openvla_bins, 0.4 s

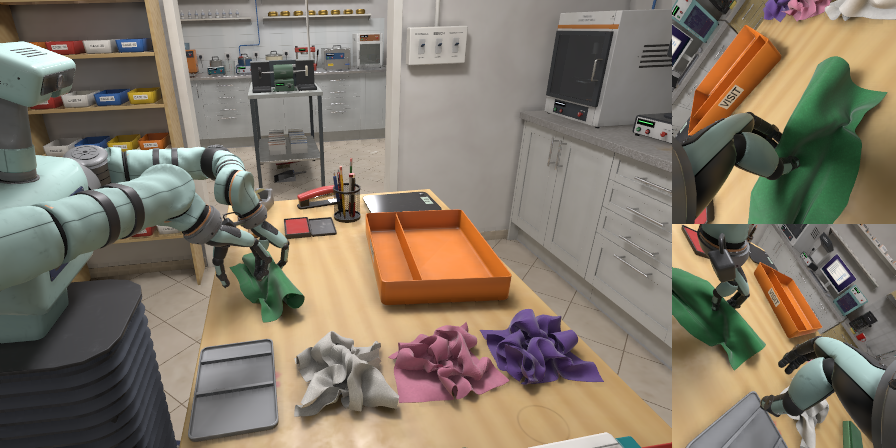R -164 92 766, 3 91 42, 89 -22 41, 44, tips 13 11 104, 18 68 106, 3 68 105. L -148 101 985, -19 90 38, -98 -13 -18, 3, tips 14 -31 104, 18 -49 104, 4 -45 106. Base. Camera 1448, -3 -91 -41

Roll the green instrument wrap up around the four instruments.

128 128 128 128 128 128 141 128 128 128 128 128 128 128 128 128 129 123 126 129 133 132 0 128 128 128 128 128 128 128 128 128 128 128 128
